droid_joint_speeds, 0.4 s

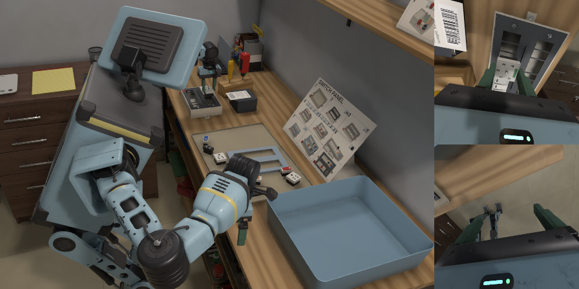R joints 132 72 -92 124 -80 97 -127, 401 -335 193, 0 0 -100, 0 -100 0, 110. L joints 101 81 -72 69 87 -90 -92, 439 670 105, 0 1 -100, -99 -16 0, 44. Torso joints 398. Base. Camera 210 -1068 1027, 13 80 -59, 99 -13 4

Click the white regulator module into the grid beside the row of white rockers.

[0.00, 0.00, 0.00, 0.00, 0.00, 0.00, 0.00, 0.00, 0.00, -0.01, 0.00, -0.01, 0.00, 0.01, 0.00, 0.69, 0.000, 0.000, 0.000, 0.000]
